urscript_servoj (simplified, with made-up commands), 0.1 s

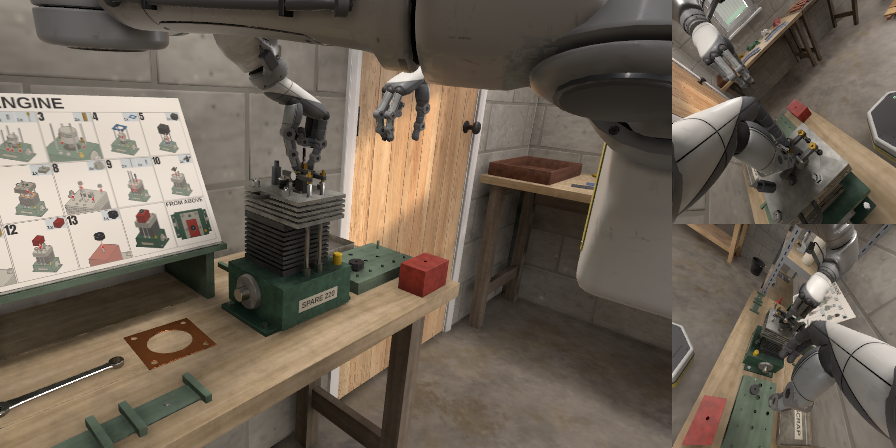R joints 86 85 -75 115 123 -54 -32, 573 -267 341, 0 1 -100, 27 96 1, 61, tips 12 12 134, 25 90 136, 7 90 136, -11 44 72. L joints 85 40 -67 94 114 -65 -37, 614 -28 294, -1 1 -100, 25 97 1, 3, tips 16 -36 134, 17 -63 135, 7 -47 75, -11 -43 67. Torso joints 689. Base. Camera 43 512 422, 64 -71 -29, -73 -68 6
right: servoj([1.5009, 1.4808, -1.3143, 2.0153, 2.1534, -0.9502, -0.5605])
right: rq_move(105)
right: set_thumb([0.012, 0.012, 0.134])
right: set_index([0.025, 0.090, 0.136])
right: set_middle([0.007, 0.090, 0.136])
right: set_ring([-0.011, 0.044, 0.072])
left: servoj([1.4833, 0.6973, -1.1657, 1.6353, 1.9897, -1.1384, -0.6542])
left: rq_move(248)
left: set_thumb([0.016, -0.036, 0.134])
left: set_index([0.017, -0.063, 0.135])
left: set_middle([0.007, -0.047, 0.075])
left: set_ring([-0.011, -0.043, 0.067])
set_torso([0.689])
set_base([0.000, 0.000, 0.0000])

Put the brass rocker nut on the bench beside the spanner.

right: servoj([1.4982, 1.4798, -1.3159, 2.0160, 2.1507, -0.9468, -0.5614])
right: rq_move(104)
left: servoj([1.5203, 0.7957, -1.3008, 1.8485, 1.6994, -0.8880, -0.0722])
left: rq_move(255)
left: set_thumb([0.017, -0.042, 0.132])
left: set_index([0.017, -0.059, 0.134])
left: set_middle([0.007, -0.048, 0.072])
left: set_ring([-0.011, -0.044, 0.065])
set_torso([0.691])
set_base([0.000, 0.000, -0.0003])
